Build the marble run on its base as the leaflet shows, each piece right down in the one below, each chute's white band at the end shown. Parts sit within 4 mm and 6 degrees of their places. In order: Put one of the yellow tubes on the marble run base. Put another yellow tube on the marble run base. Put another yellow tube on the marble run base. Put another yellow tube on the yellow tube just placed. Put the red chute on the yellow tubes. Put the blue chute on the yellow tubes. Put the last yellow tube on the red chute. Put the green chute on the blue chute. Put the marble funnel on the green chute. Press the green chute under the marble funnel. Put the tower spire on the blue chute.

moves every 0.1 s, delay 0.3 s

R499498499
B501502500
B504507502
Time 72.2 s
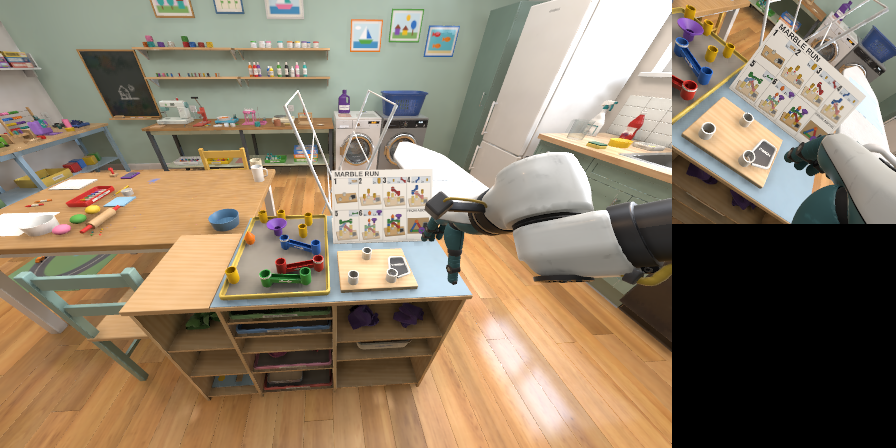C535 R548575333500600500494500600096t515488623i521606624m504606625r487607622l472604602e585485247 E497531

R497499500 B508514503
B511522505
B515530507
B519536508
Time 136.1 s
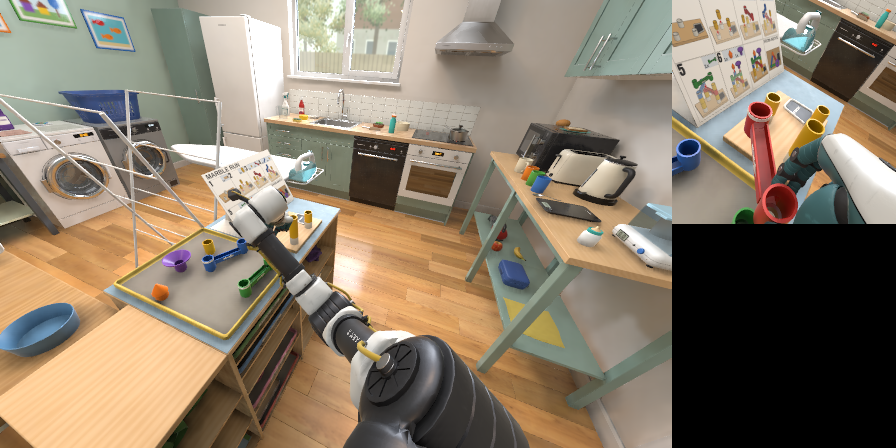C533 R451610400473596503511500599028t515524624i524567625m506567625r490542556l478542551e512608328 E443531

R529484517500480500500
R529484517500479500500
R529484518500479501500
R529485518500479501500
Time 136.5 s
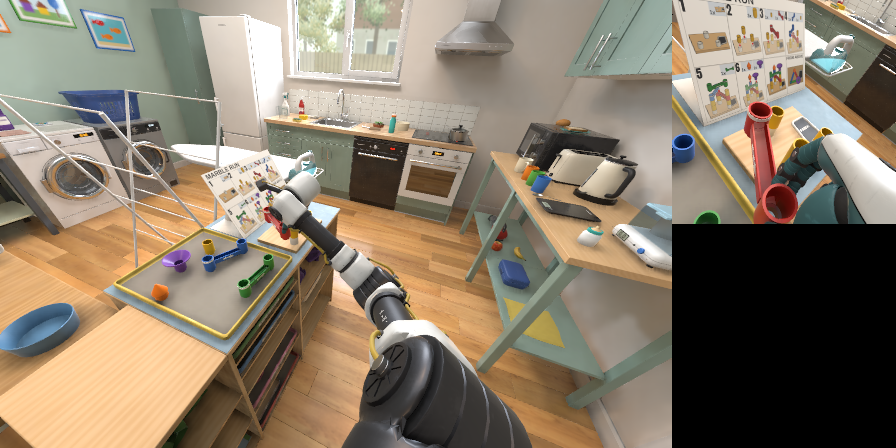C534 R462604406473596496484500599028t515524624i524567625m506567625r490542556l478542551e536594336 E443531

R528486517500480501500
R525487515500481501500
R522488513500482501500
R517490510500483501500
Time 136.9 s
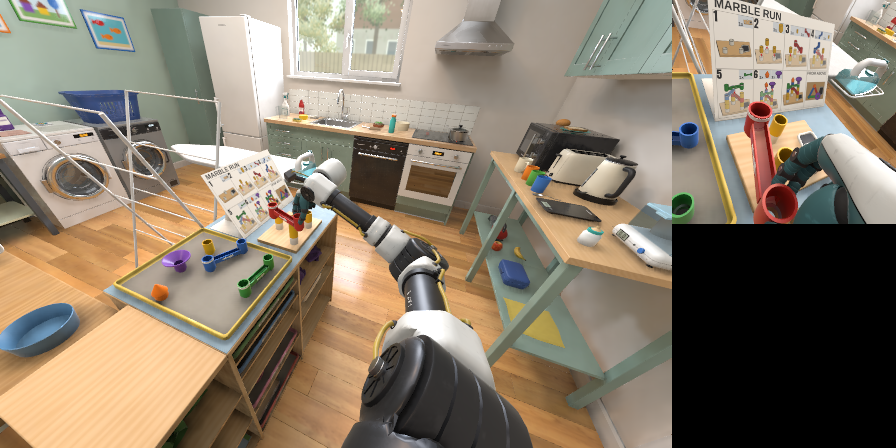C534 R474599413476596487454500589028t515524624i524567625m506567625r490542556l478542551e548577339 E443531

R512493507500483500500
R507495503500487500500
R503497500501493500500
hold
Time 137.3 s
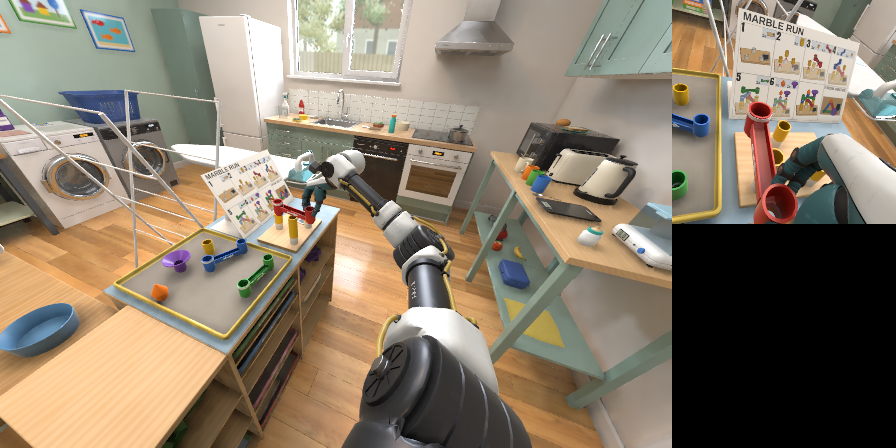C534 R481596418478596483437500578028t515524624i524567625m506567625r490542556l478542551e544575341 E443531

hold
R501498498500500500500
R500498498
hold
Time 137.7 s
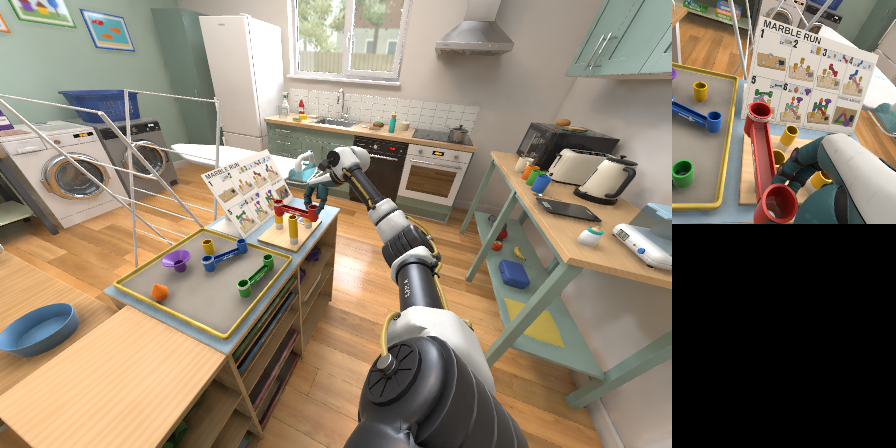C534 R482595418480596481430500572028t515524624i524567625m506567625r490542556l478542551e542576342 E443531

hold
B500495503
B501487507
B502478512
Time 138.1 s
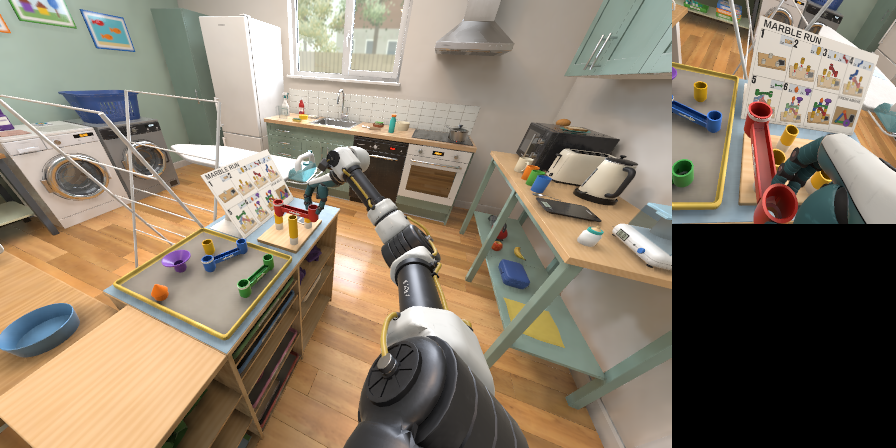C534 R482595418480596481430500572028t515524624i524567625m506567625r490542556l478542551e541576342 E443531

B503470516
B504462520
B504456523
B504452526
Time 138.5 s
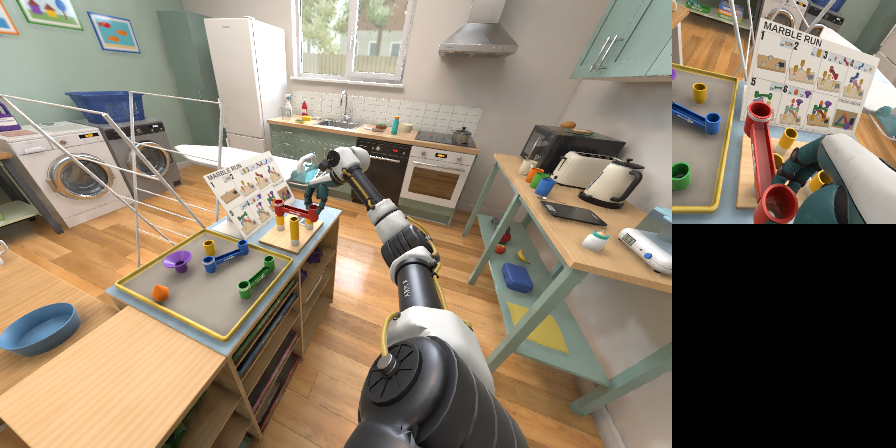C533 R483595419480596481430500572028t515524624i524567625m506567625r490542556l478542551e541576345 E443531

B505451528
B505450528
B505452526
R500498498m500493498r500501500 B504456524
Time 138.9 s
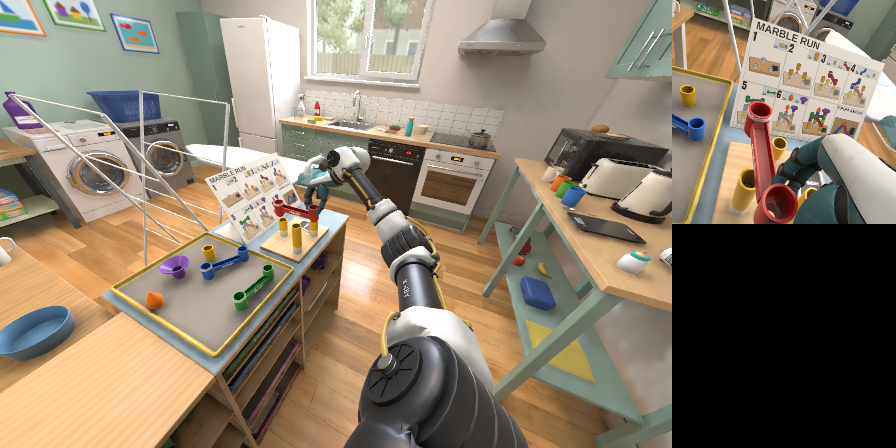C533 R482595419480596481430500572028t515524624i524567625m506567625r490542556l478542551e541576345 E443531

B504460522
B503467518
B502476513
B501484508
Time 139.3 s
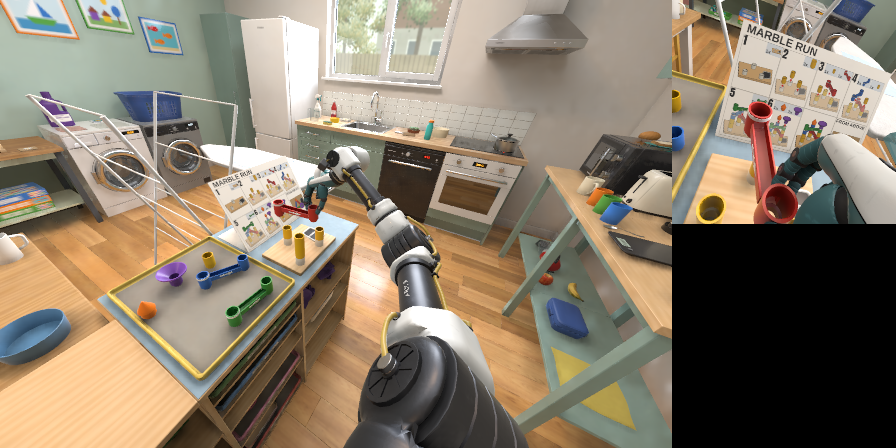C534 R482595418480596481430500572028t515524624i524567625m506567625r490543556l478542551e541576343 E443531

hold
hold
hold
hold
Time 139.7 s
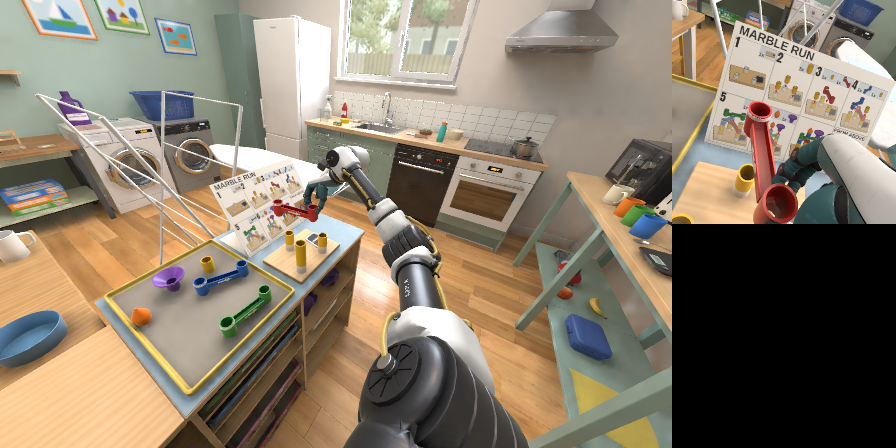C534 R482595418480596481430500572028t515524624i524567625m506567625r490543556l478542551e541576341 E443531

hold
hold
hold
hold
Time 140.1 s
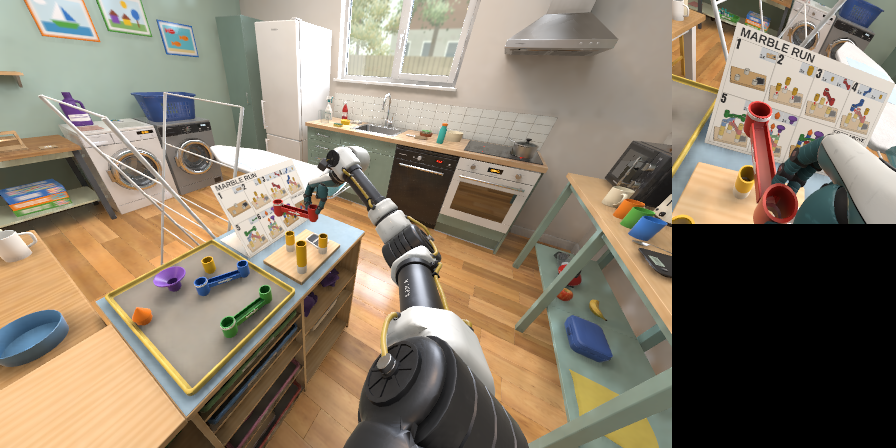C533 R482595419480596481430500572028t515524624i524567625m506567625r490543556l478542551e541576342 E443531

R502499498500499500500
R508507502500496500500
R516517506500491500500
R522527509500488500500
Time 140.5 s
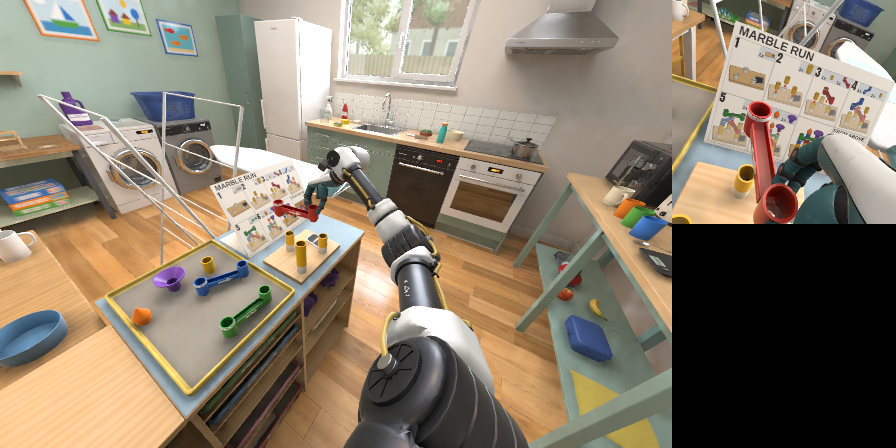C534 R482595418480596481430500572028t515524624i524567625m506567625r490543556l478542551e541576342 E443531

R522530509501488500500
R515529505500492500500
R508522501501496500500
R502512498
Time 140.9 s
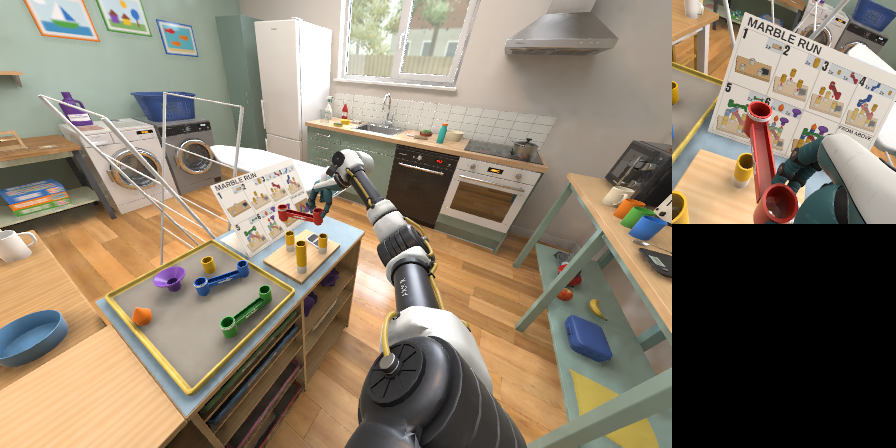C534 R489605422483596478421500562028t515524624i524567625m506567625r490543556l478542551e536576343 E443531

hold
R501498497500500500500
hold
hold
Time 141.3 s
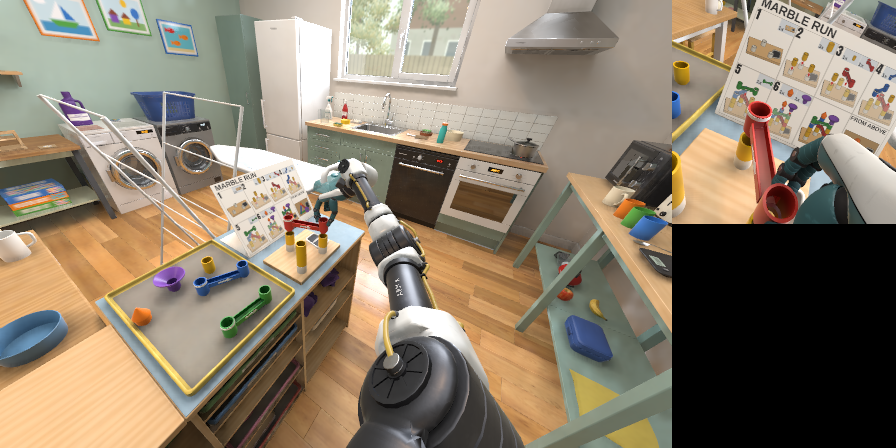C534 R491611423484596478419500559028t515524624i524567625m506567625r490543556l478542551e534578343 E443531

hold
R500497497
hold
R500497496
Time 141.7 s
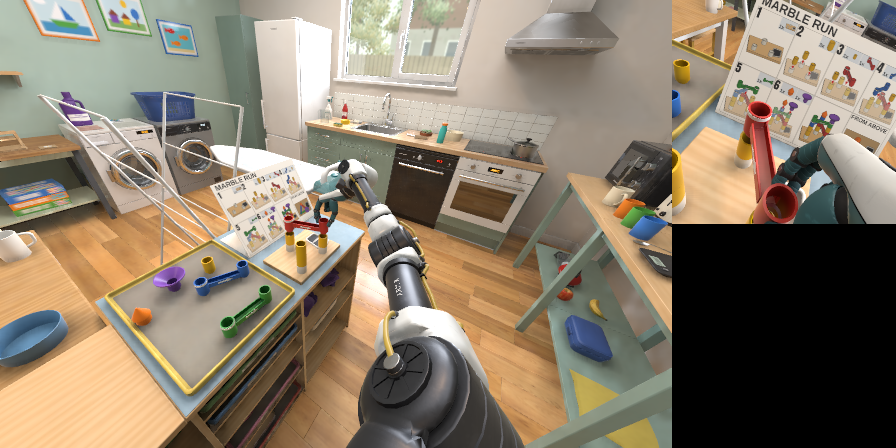C534 R491611423484596478419500558028t515524624i524567625m506567625r490543556l478542551e534577343 E443531

hold
hold
hold
R500499497
R500501498500499501500
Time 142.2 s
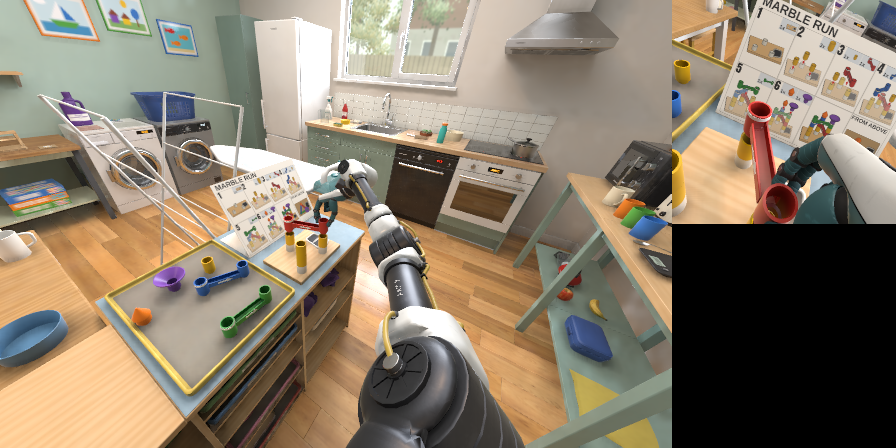C534 R491611423484596478419500558028t515524624i524567625m506567625r490543556l478542551e534578343 E443531

R500503498
R500504498
R500504498499500501500
R501505498
R501503497500499501500
R501503497
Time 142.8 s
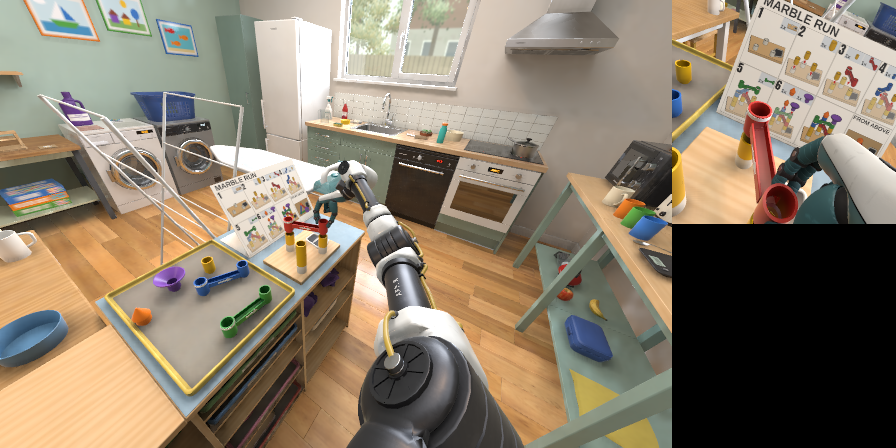C534 R491613423483596477418500558028t515524624i524567625m506567625r490543556l478542551e532578343 E443531

R501502497
R500503497
R500503497
R500504497
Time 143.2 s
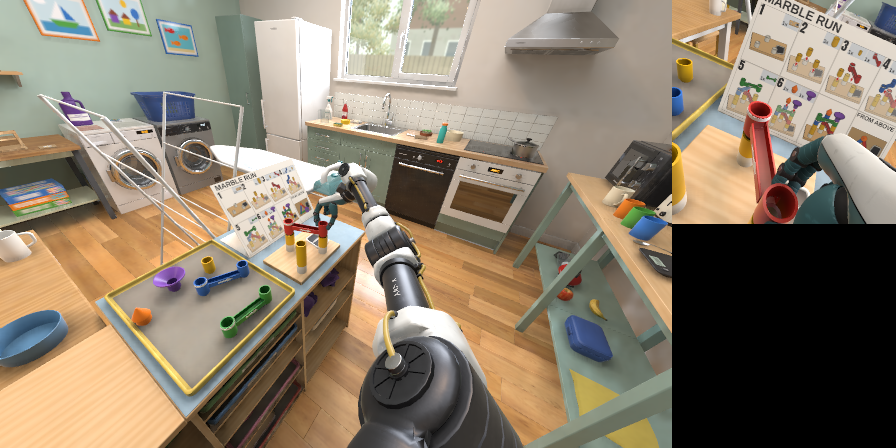C534 R491615423483596477418499557028t515524624i524567625m506567625r490543556l478542551e531578343 E443531

R501504497
R501503497
Rt502518495m500492497
hold
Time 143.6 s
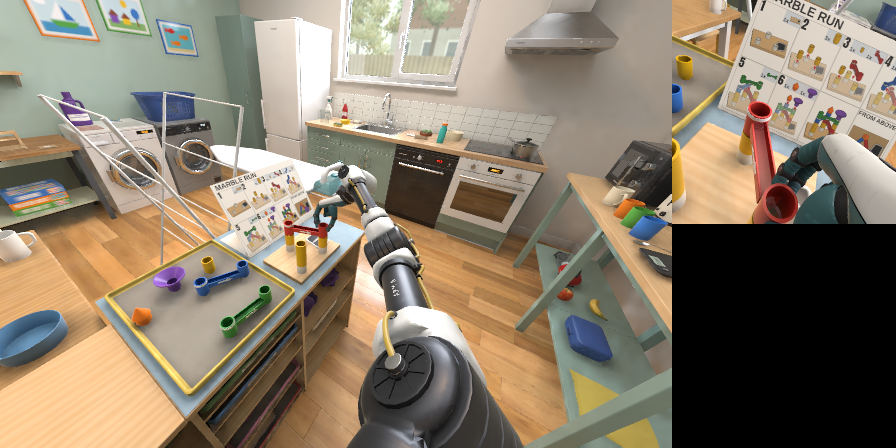C534 R491617423483596477418499557028t515524624i524567625m506567625r490543556l478542551e531579343 E443531

hold
R500498497t501512497i499493498m500495498
R500497497t500503500i500498500m500499500
Rt500499500i500502500m500502500
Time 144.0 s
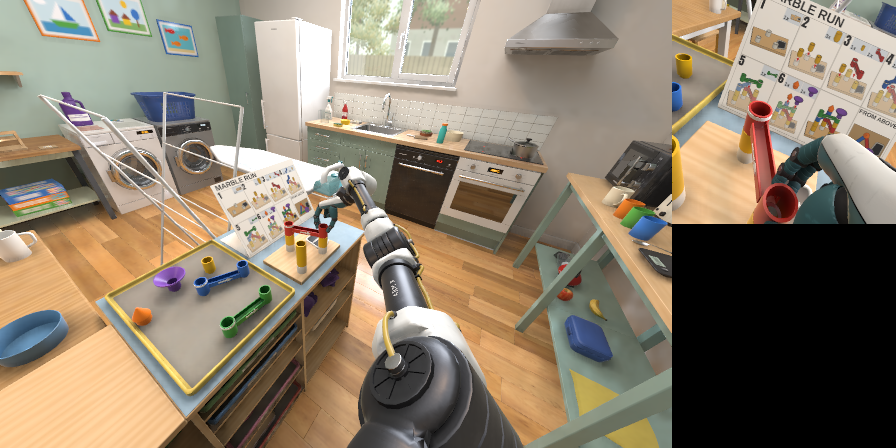C534 R491618424483596477418499557029t515523624i524568625m506567625r490543556l478542551e531579343 E443531

Rt500497500i500504500m500504500
Rt500494500i500507500m500508500r500499501l500500501
Rt500491500i500509500m500510500r500498503l501498504
Rt500495500i500506500m500507500r500497505l501497504
Rr500499506l500499503
Rl500500502
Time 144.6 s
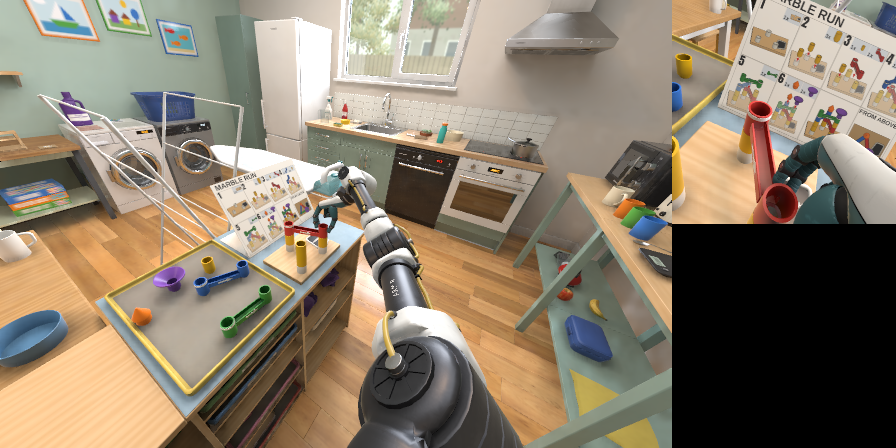C534 R491618423483596477418499557042t515517625i524575626m506575625r490542557l478542552e531579343 E443531

R500491496500501500500r500500504l500500502
R499481496r500500502
R492472494499504501500r500500502l500500502
R479471490498507501500r500500502l501500502
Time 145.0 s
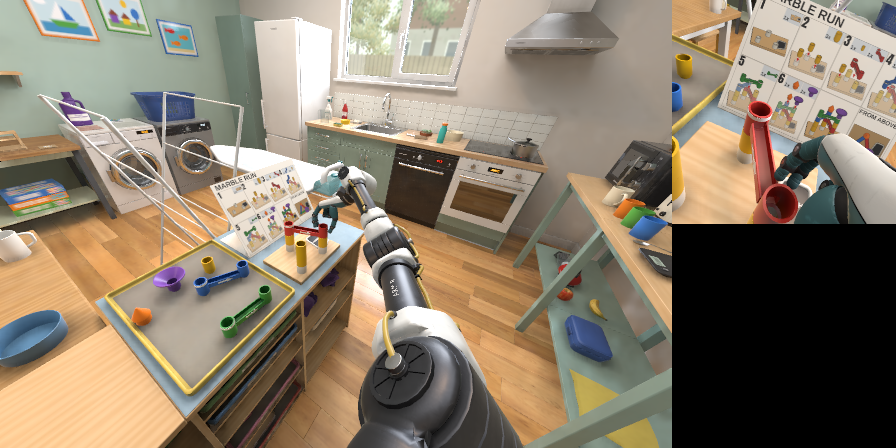C534 R491617423483596477418499557048t515515624i524578626m506578625r490541563l478540556e531578343 E443531

R468477484498511502500
R462486480497513503500l501500501
R462494478497515504500l500500501
R463498478496516504500
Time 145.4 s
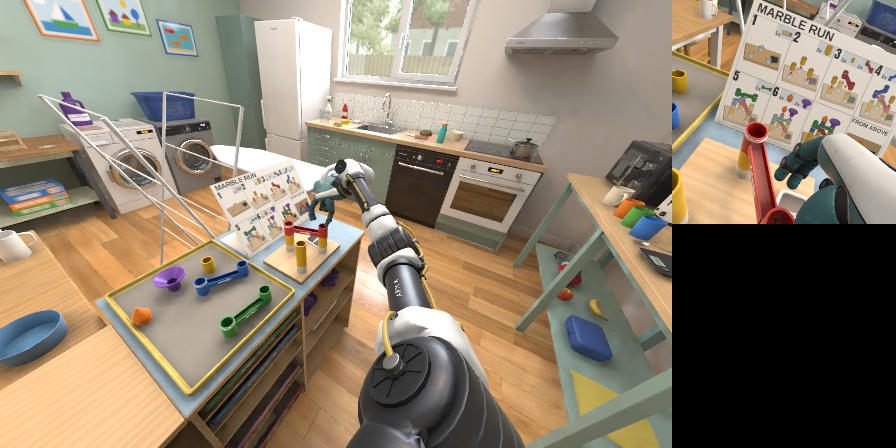C534 R484608421480595476423499564048t515515624i524578626m506578625r490541566l479540558e535579342 E443531

R465501478496516504500
R467501478496517505500
R470503478497518505500l501499501
R472503478497518506500
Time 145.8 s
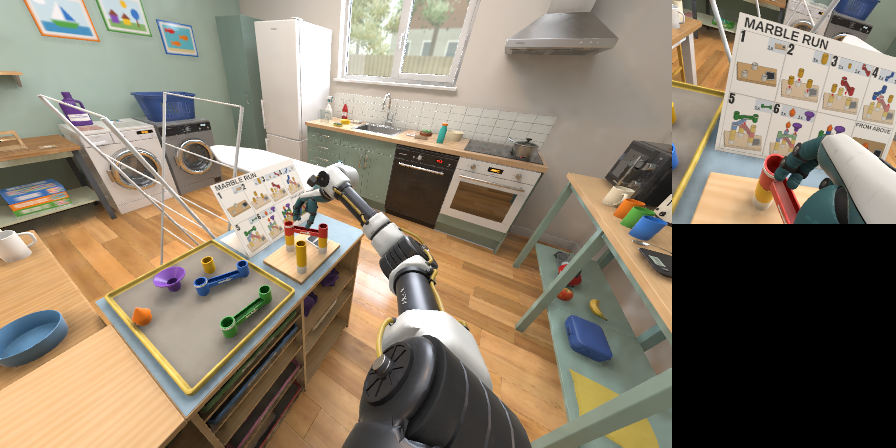C534 R469607413471593477438500578048t515515624i524578626m506578625r490540566l478540559e541583339 E443531

R473504477497519506500
R473505477497521506500
R474507476498522506500
R474507475498524507500
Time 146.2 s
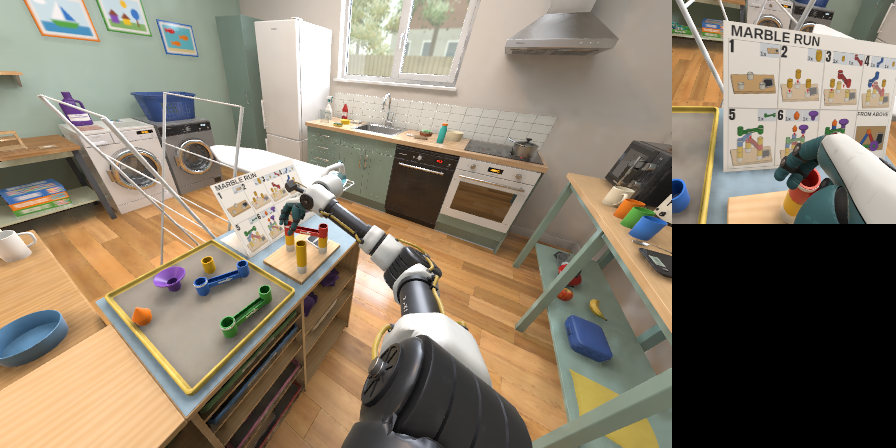C534 R458609406460590482458499591048t515515624i524578626m506578625r490540566l479539560e543589336 E443531

R476507475498525508500
R477507476499525508500
R480507477500525508500
R481507477501525508500
